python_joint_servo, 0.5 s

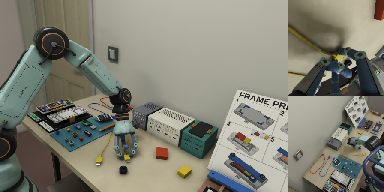R joints 14 18 112 -33 52 125, 365 -213 12, -20 -42 -88, -38 -80 47, 27, tips 0 28 102, 17 5 144, -17 6 144. Torso joints 246. Base. Camera -98 -731 565, 68 64 -37, 70 -71 6
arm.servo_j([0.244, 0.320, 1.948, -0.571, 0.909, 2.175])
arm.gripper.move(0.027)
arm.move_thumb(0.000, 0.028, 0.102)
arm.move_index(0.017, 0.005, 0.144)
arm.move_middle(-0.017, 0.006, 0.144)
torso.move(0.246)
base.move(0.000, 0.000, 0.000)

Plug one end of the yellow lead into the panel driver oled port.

arm.servo_j([0.245, 0.277, 1.932, -0.550, 0.955, 2.128])
arm.gripper.move(0.012)
arm.move_thumb(0.000, 0.029, 0.102)
arm.move_index(0.002, 0.004, 0.137)
arm.move_middle(-0.002, 0.004, 0.137)
